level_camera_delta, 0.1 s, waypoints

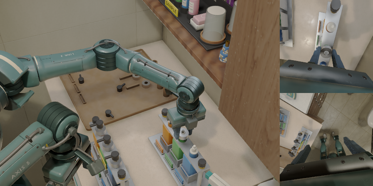R -161 710 472, 0 100 0, -39 0 -92, 110. L 124 912 800, -4 100 9, 92 0 38, 36. Base. Camera 1063, -1 67 74, 100 2 0

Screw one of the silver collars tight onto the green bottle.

R500500500 L500502502504500502491 B500500500
